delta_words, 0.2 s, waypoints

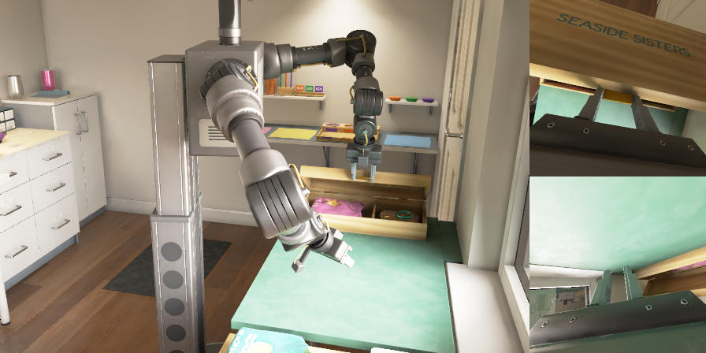R 212 632 1247, 56 67 49, -66 0 75, 22. L 334 544 1690, 9 94 34, 97 -1 -25, 50. Base. Camera 742, 0 31 95, 100 -1 0

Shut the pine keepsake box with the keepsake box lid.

R away 1 L left 2 down 17 near 9 tipaway 2 close 10 B500500500
